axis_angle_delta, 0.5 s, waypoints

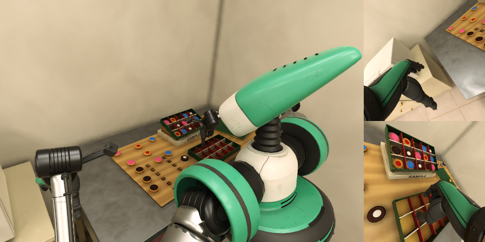R 498 -245 91, 3 -3 -100, 72 -69 4, 31, tips 15 15 124, 15 78 125, 6 43 74, -10 40 66, -21 39 60. L 334 428 247, 0 0 -100, -100 0 0, 96, tips 15 12 123, 21 -106 124, 4 -106 125, -13 -107 122, -28 -104 102. Base. Camera -135 485 689, 66 -60 -45, -65 -76 6

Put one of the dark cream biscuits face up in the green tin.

right position: 1.8 10.5 -3.7; rotation: 0.03 0.04 1.00 30.2; gripper: 3.2; thumb: 0.0 0.1 0.0; index: 0.0 0.0 0.0; middle: -0.1 0.0 0.0; ring: 0.0 0.0 0.0; little: 0.0 0.0 0.0
base: 0.0 0.0 0.0
